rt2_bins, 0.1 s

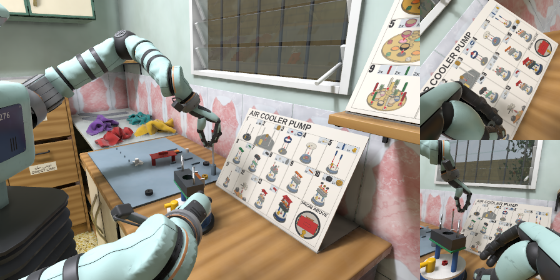R 568 -114 164, -30 69 -66, 65 65 39, 12, tips 13 27 105, 18 51 106, 4 52 105. L 588 179 208, 0 0 -100, -95 -32 1, 4, tips 13 -29 104, 18 -43 105, 3 -49 106. Base. Camera 647 -561 464, -7 95 -32, 100 7 -1

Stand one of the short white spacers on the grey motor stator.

0 128 128 128 128 128 128 215 128 128 128 128 128 128 128 128 128 124 113 130 128 128 114 255 128 128 128 128 128 128 128 128 128 128 128 128
